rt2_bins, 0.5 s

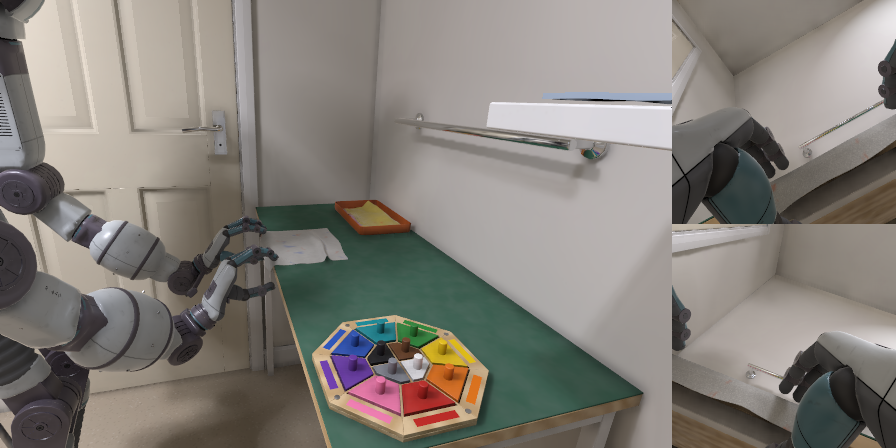R 535 -49 716, 98 18 -4, 4 0 100, 63, tips 21 16 153, 30 100 154, 6 100 154. L 554 145 716, 98 -19 -4, -4 0 -100, 64, tips 21 -16 153, 30 -100 154, 6 -100 154. Base. Camera 355 -900 1128, 37 87 -31, 92 -38 3

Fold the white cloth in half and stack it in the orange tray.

0 139 126 137 128 128 128 118 128 128 128 128 128 128 128 128 128 138 126 138 129 129 128 118 128 128 128 128 128 128 128 128 128 128 128 128
